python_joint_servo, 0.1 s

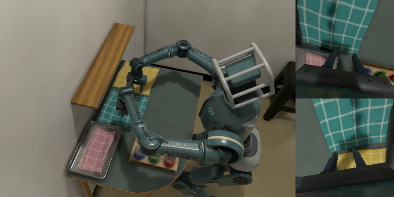R joints 94 30 -92 77 94 -91 -43, 546 -159 847, 0 0 -100, 100 1 0, 46. L joints 93 14 -89 70 92 -92 -33, 540 44 850, 1 0 -100, -100 -2 -1, 47. Torso joints 253. Base. Camera 242 836 2064, 14 -61 -78, -97 -25 2
right.servo_j([1.647, 0.518, -1.606, 1.346, 1.632, -1.590, -0.758])
right.gripper.move(0.046)
left.servo_j([1.624, 0.238, -1.559, 1.219, 1.607, -1.605, -0.572])
left.gripper.move(0.047)
torso.move(0.253)
base.move(0.000, 0.000, 0.000)

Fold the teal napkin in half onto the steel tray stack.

right.servo_j([1.644, 0.516, -1.607, 1.343, 1.630, -1.588, -0.759])
left.servo_j([1.621, 0.238, -1.560, 1.217, 1.605, -1.602, -0.573])
